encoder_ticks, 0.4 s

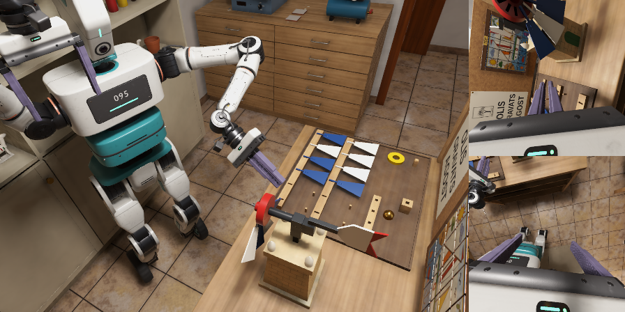R joints 166 23 -124 73 -27 115 -136, 331 -171 516, 0 0 -100, 0 -100 0, 128. L joints 102 44 -115 114 25 -69 35, 631 215 171, 87 11 -48, -38 -47 -80, 9. Torso joints 377. Base. Camera 1049 -259 888, -58 44 -69, 66 75 -8
3933,2310,641,2884,1737,3357,496,128,3204,2549,741,3350,2331,1265,2447,9,377,0,0,2048

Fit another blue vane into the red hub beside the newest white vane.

3933,2312,641,2890,1737,3354,497,128,3131,2660,833,3234,2429,1331,2643,10,379,0,0,2048
